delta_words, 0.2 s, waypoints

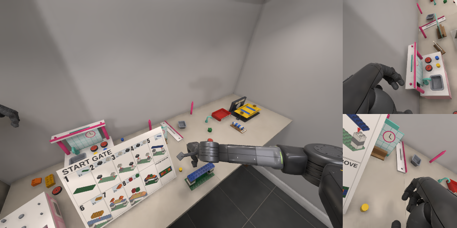R 104 574 374, 0 100 0, -19 0 98, 26, tips 17 18 107, 16 75 108, 6 43 74, -10 40 66, -21 39 59. L -596 300 313, 0 100 0, -48 0 -88, 48, tips 15 -15 124, 24 -78 125, 6 -78 125, -10 -41 66, -21 -39 59. Base. Camera 1484, 0 60 80, 100 0 0

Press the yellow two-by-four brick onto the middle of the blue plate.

R right 0 tipaway 0 open 1t500500500i500500500m500500500r500501499l500500499 L right 0 close 1t500500500i500501500m500500500r500500500l500500500 B500500500
